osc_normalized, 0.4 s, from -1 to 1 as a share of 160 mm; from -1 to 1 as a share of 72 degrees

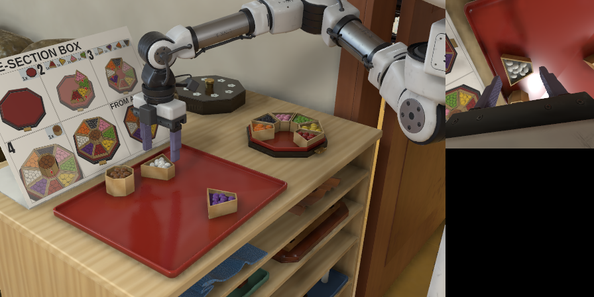R 737 206 68, 0 0 -100, -100 -8 0, 72. Base. Camera -80 922 630, 59 -66 -46, -74 -67 1

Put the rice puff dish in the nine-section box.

[0.000, 0.004, -0.003, -0.001, 0.001, -0.002, -0.31, 0.000, 0.000, 0.000]
